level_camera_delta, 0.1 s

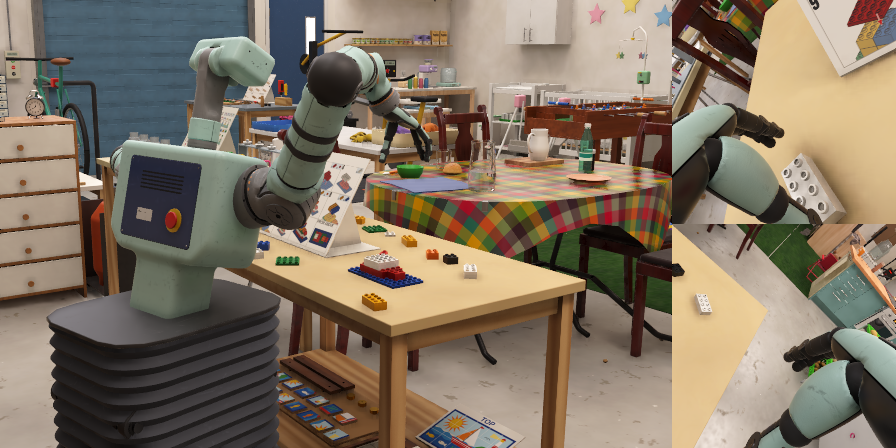R 144 221 1704, 0 100 0, 91 0 40, 81, tips 13 -10 103, 18 89 104, 3 90 105. L -385 514 2485, 0 100 0, -43 0 -90, 81, tips 13 11 103, 18 -89 104, 3 -90 106. Base. Camera 563, 0 21 98, 100 0 0

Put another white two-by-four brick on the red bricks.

R500500500500500500500t500500500i500500500 L498510500500499499499t500495501i500505501m500505500
